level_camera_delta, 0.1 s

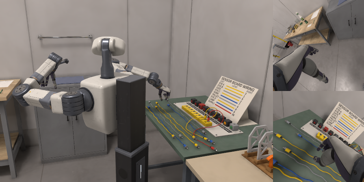R 218 590 1753, 1 99 15, 94 -6 34, 12, tips 15 28 124, 15 66 125, 6 44 75, -10 40 66, -21 39 60. L -591 431 1555, 0 100 0, 80 0 -59, 96, tips 15 12 123, 21 -106 124, 4 -106 125, -13 -107 122, -28 -104 102. Base. Camera 710, 0 29 96, 100 0 0

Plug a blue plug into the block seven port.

R465513522517502507501t500500500i500500500m500500500r500500499l500500500 L500500500 B500500500
